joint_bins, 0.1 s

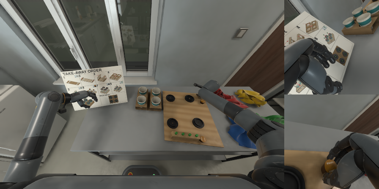R joints 35 57 -49 66 33 -52 74, 659 -505 35, 0 0 -100, 73 -68 0, 28, tips 17 25 123, 26 69 124, 6 70 124, -13 40 63. L joints -5 37 14 114 72 -72 -32, 508 341 134, 13 -21 -97, -77 60 -23, 44, tips 17 -17 124, 26 -77 124, 6 -77 124, -15 -77 121. Torso joints 741. Base. Head 0 49. Camera 129 0 654, 66 0 -75, 0 -100 0

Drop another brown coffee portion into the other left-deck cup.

128 131 130 133 129 124 128 36 128 128 128 128 128 128 128 128 128 128 128 128 128 128 128 128 128 128 128 116 128 128 128 128 128 128 128 128 128 128 128 128 128 128 128 128 128 128
